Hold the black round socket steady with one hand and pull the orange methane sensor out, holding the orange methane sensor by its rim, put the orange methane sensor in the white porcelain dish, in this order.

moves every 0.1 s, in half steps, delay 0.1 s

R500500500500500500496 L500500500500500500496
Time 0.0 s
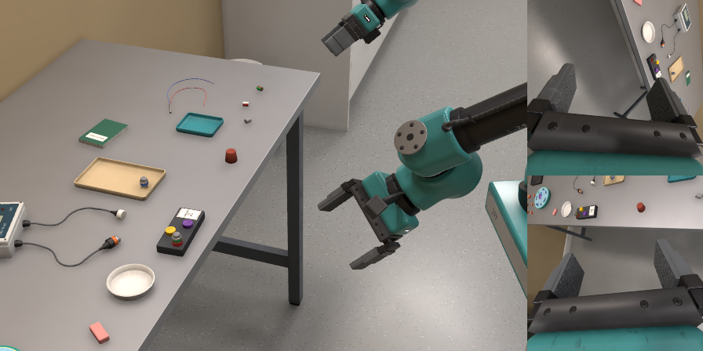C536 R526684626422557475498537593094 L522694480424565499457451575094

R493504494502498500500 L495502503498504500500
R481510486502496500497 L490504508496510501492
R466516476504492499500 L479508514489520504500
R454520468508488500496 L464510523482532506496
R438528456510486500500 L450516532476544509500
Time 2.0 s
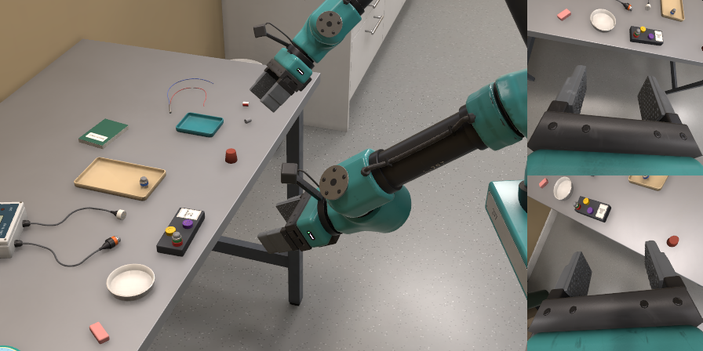C536 R490701600432564465470519594071 L496702497421551535537494593069

R419538441512480501500 L444518539471546539500
R419538441512480501496 L445518537473544541496
R417540441513480499500 L441518538472542545500
R417538441515480499496 L441518538471540549496
R417540441514480501500 L438520540473538551500
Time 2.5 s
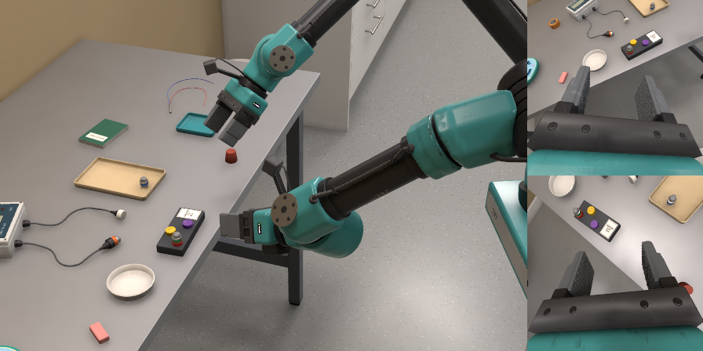C536 R466712582440570461451507587061 L479707508425534557566542562057

R419538441512480501496 L436518541474536554496
R417540441512480501500 L431520542475532558500
R418538443512480501497 L431522544477528560496
R416540443512480501500 L429524546477524560500
R418540443512482503496 L429522544480520557495
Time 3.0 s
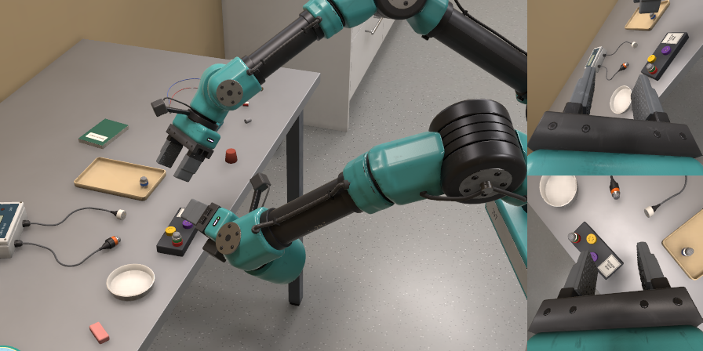C536 R443723566448575459435497576053 L461713520433513573545585527049

R419546441509484506500 L430522542485514550500
R426548445505486507496 L434522539490510539496
R435548451498490510500 L443518535495504525500
R451542463493494513497 L458514526499500512496
R468532477494498511500 L470508518501498506500
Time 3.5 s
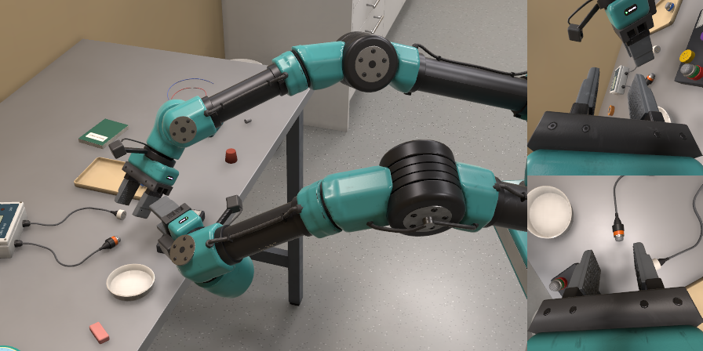C536 R425734552450575456427490567045 L445718529439499579515598513040

R482518488494500509500 L484504509
R493506494 L493502503
hold
L500500500500500500500
hold
R498500498500500500496
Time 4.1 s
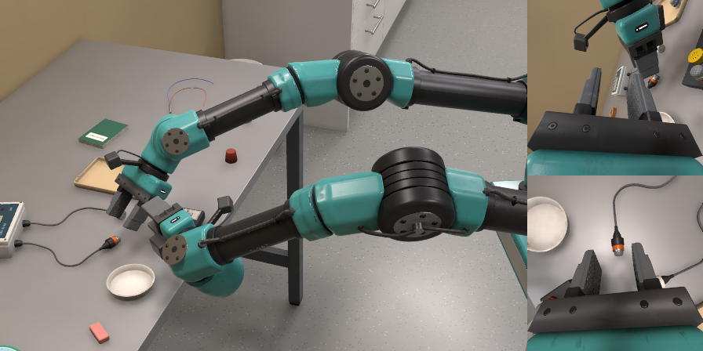C536 R420739549446570453427488567042 L440719532438497579512598513036

R493504494498500502500
R486510489495500505497
R477518483492502509500
R472520478492502510500
R474524478492502510500
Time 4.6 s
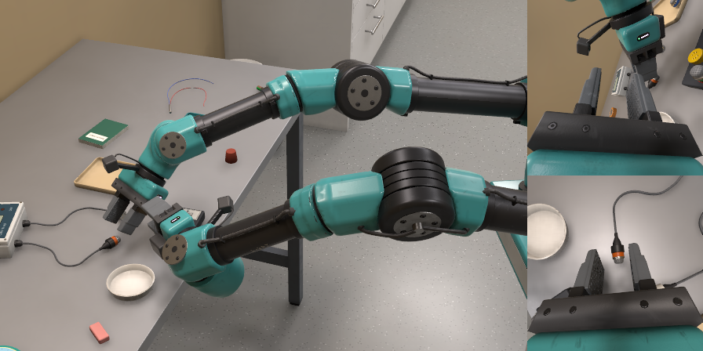C536 R418740547444567451427488567035 L440719532438497579512598513036

R479522483492500510500
R486518489494500507500
R491512494497500505497
hold
hold
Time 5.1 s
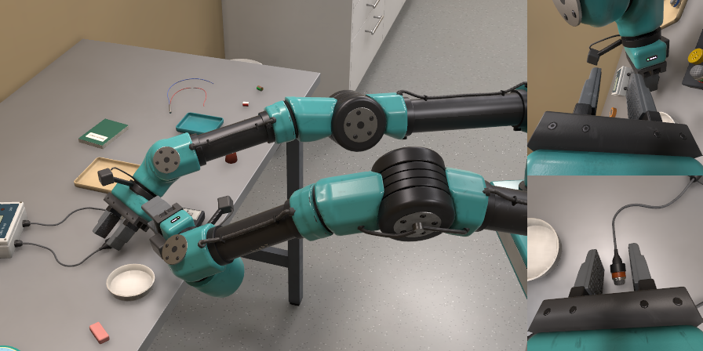C536 R412746542438559447429487569032 L440719532438497579512598513036

R500500500
R500500500500500500468
R500500500
hold
hold
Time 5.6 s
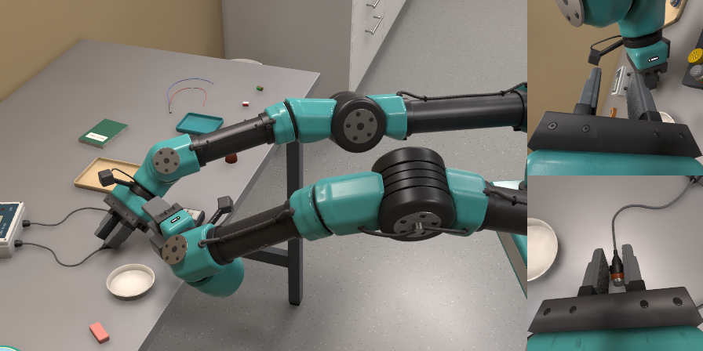C536 R412746542438558447429486569020 L440719532438497579512598513036

R500496500498500500500
R500486500
R500476500495504497500
R500474500487508493500
R500476502480510489500
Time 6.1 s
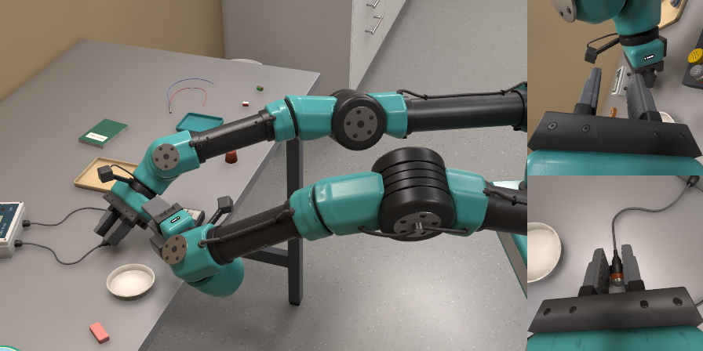C536 R412743542438558447429489570020 L440719532438497579512598513036

R500478502474512486500
R502478502470512485500
R502480502470514485500
R501484504470514485500
R500486502470514485500
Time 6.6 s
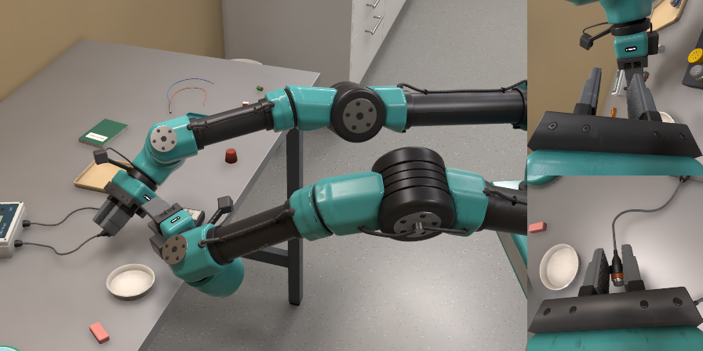C536 R412738543439552441437512577020 L440719532438497579512598513036

R500488502470514485500
R500486502470514485500
R501488504471514483500
R501488504470514485500
R499488504470514485500
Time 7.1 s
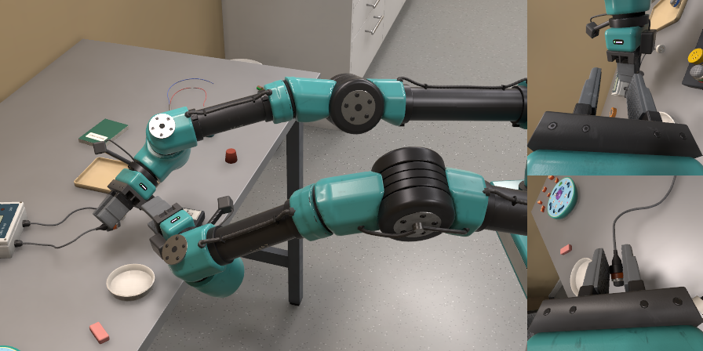C536 R412733544437544436453544576020 L440719532438497579512598513036

R499488504470514485500
R500486502470514485500
R500488502470514485500
R499490504471514483500
R501488504470514485500
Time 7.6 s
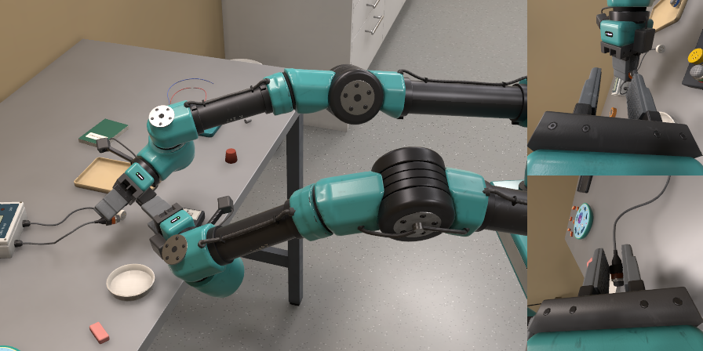C536 R412730544434534434471570565020 L440719532438497579512598513036

R501488504470514485500
R499488506470514485500
R499490504470514485500
R499488504470514485500
R499488504470514485500 L498502502
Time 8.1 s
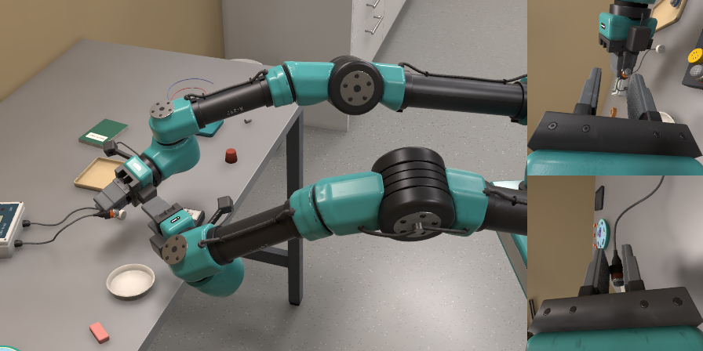C536 R412728545429526434488587548020 L440719532438497579512598513036

R499488506470514485500 L489506506
R499488504472514486500 L476512517
R500492502476512487500 L463514531
R499492504482508490500 L461514539
R501494504487506493500 L470506534
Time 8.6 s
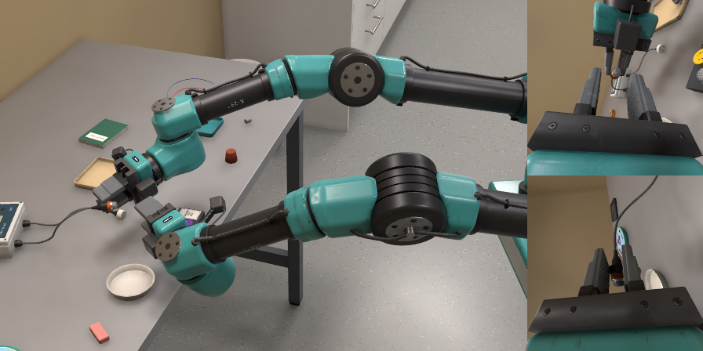C536 R412724546424519438507597521020 L435721535438497579512598513036

R502496502491504496500 L481500520
R500498500 L492500509
R500500500498500500500
R500500500
hold
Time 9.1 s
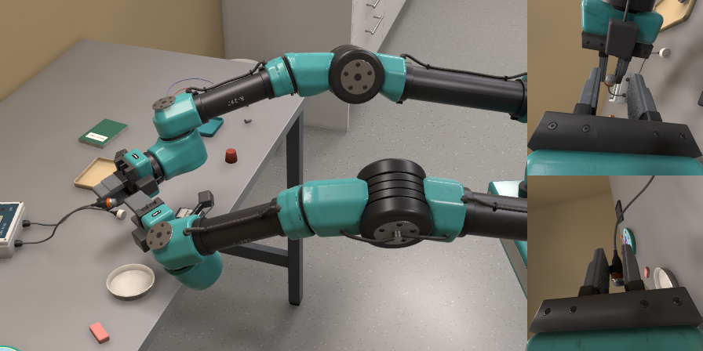C536 R412723547422517439512598513020 L431722540438497579512598513036

hold
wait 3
L491500504
L479500510
L464502517
L455502521
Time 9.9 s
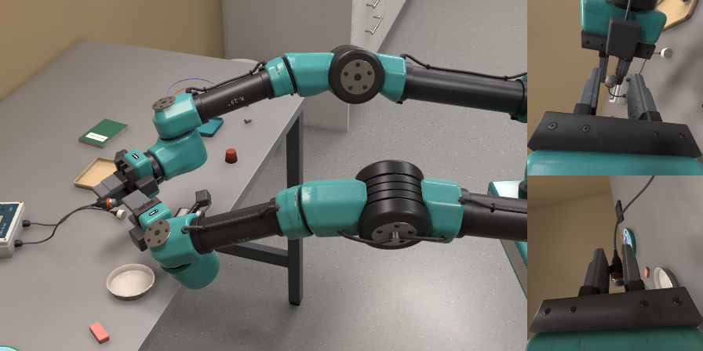C536 R412723547422517439512598513020 L429722541438497579512598513036

L460502522
L474500517500498502500
L488500510
hold
L500500500
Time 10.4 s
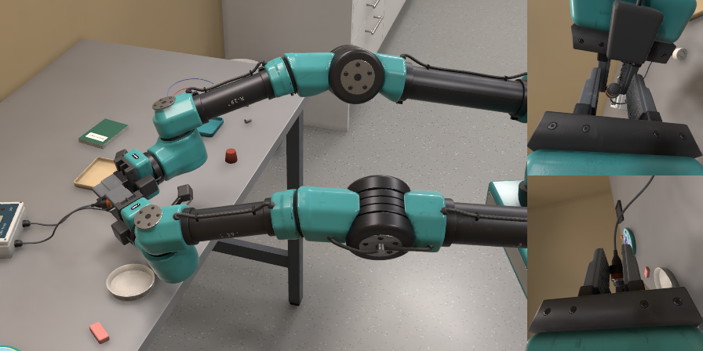C536 R412723547422517439512598513020 L421722546438497579511599513036

L500500500500500500464
hold
L500500500
hold
hold
